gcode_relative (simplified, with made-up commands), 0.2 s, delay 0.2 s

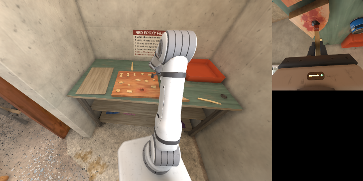R 473 -261 125, -36 -63 -69, 87 -49 -1, 15. Base. Camera 2 134 627, 67 -14 -73, -21 -98 0

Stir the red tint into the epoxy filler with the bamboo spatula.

G91 G1 X0.7 Y-0.7 Z-1.9 A0.0 B0.0 C0.0 S7.5
